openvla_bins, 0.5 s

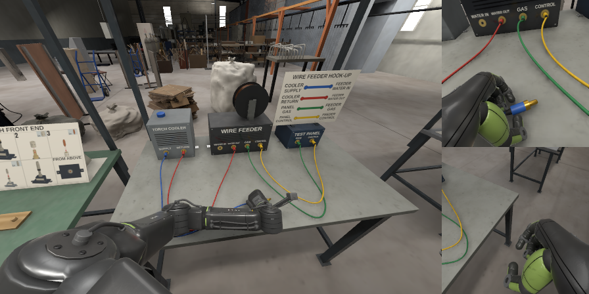R 454 210 299, -28 44 86, 94 -5 33, 12, tips 17 27 106, 17 67 108, 6 43 74, -10 40 66, -21 39 60. L 190 251 657, 40 54 74, 46 59 -67, 12, tips 17 -28 106, 18 -66 107, 6 -44 74, -10 -40 66, -21 -39 60. Base. Camera 598, 0 -79 -61

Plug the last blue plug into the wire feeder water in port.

128 128 128 128 128 128 33 128 128 128 128 128 128 128 128 128 128 128 128 128 128 128 128 130 129 128 128 128 32 128 128 128 128 128 128 128 128 128 128 128 128 128 128 128 128 128 128
